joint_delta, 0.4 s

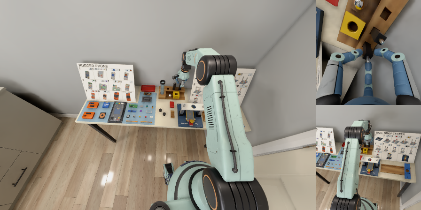R joints 5 54 61 0 53 4, 656 -65 98, 9 -1 -100, 98 -16 9, 34, tips 0 -24 147, 21 12 146, -22 13 147. Torso joints 286. Base. Camera 42 202 744, 54 -6 -84, -11 -99 0

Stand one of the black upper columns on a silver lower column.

R500506501500492500498t500502500i498499500m503499500 B500500500
